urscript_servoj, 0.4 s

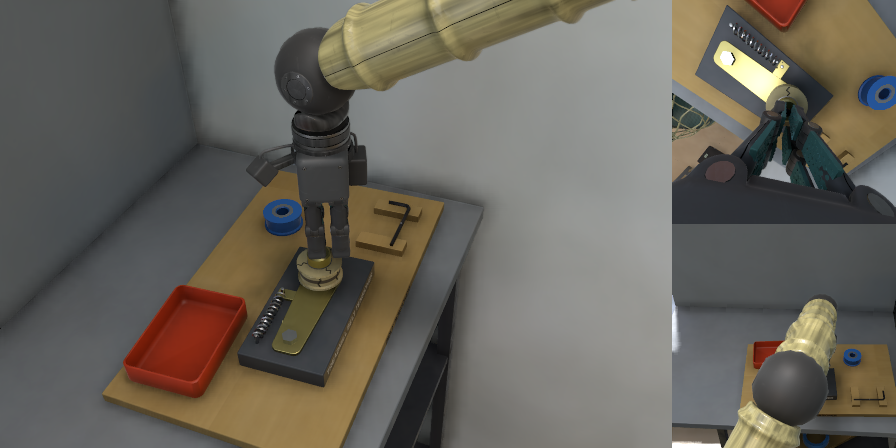R joints 133 -11 38 79 -24 -59 151, 762 203 111, 0 0 -100, 97 -23 0, 8. Torso joints 481. Camera 142 322 660, 75 -16 -64, -24 -97 -5
servoj([2.3292, -0.1836, 0.6713, 1.3793, -0.4259, -1.0367, 2.6277])
rq_move(237)
set_torso([0.481])

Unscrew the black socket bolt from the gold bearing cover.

servoj([2.2253, -0.0958, 0.8264, 1.3488, -0.6540, -1.1183, 1.9344])
rq_move(254)
set_torso([0.483])
